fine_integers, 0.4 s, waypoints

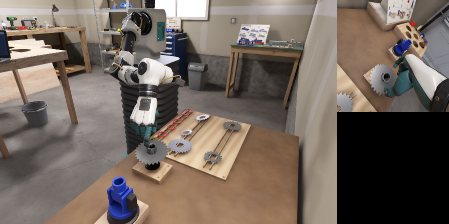R 450 -656 927, -3 10 -99, 33 -94 -11, 44, tips 15 5 122, 15 84 119, 6 43 74, -10 40 66, -22 39 60. Base. Camera 786 -1106 1300, -46 77 -44, 86 51 0
45013,-65641,92670,-29922,-5140,164,4358,1523,513,12230,1532,8421,11905,604,4321,7438,-951,4007,6570,-2155,3867,5962,0,0,0

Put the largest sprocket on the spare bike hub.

44878,-65023,91670,-28896,-9860,106,3020,1542,1586,11175,1636,7484,10788,603,4321,7238,-959,4000,6484,-2055,3967,5863,-5,-3,-10
